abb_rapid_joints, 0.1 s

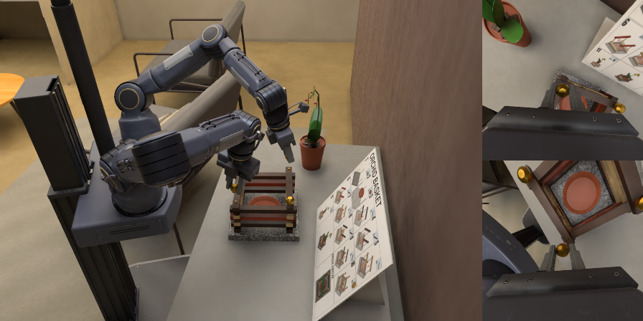R joints 56 40 74 120 -50 72 -2, 339 -202 195, -15 13 -98, 73 -65 -20, 26. L joints -12 65 44 77 -71 72 75, 531 -85 191, 25 1 -97, 6 -100 0, 25. Torso joints 572. Base. Camera 255 -1082 937, 10 80 -59, 98 -17 -6
T_ROB_R: MoveAbsJ [56.0,39.7,74.3,120.4,-49.8,72.3,-1.9], vmax, fine, tool0;
T_ROB_R: g_MoveTo 25.8;
T_ROB_L: MoveAbsJ [-11.6,64.7,43.8,76.6,-71.0,71.6,75.3], vmax, fine, tool0;
T_ROB_L: g_MoveTo 25.0;
Set_torso [572.1];
Set_base [0.0,0.0,0.0];

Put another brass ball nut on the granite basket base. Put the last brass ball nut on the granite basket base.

T_ROB_R: MoveAbsJ [56.0,40.1,73.4,121.0,-50.9,71.3,-1.6], vmax, fine, tool0;
T_ROB_R: g_MoveTo 0.1;
T_ROB_L: MoveAbsJ [-11.6,65.1,43.3,76.9,-71.4,70.9,75.8], vmax, fine, tool0;
T_ROB_L: g_MoveTo 0.0;
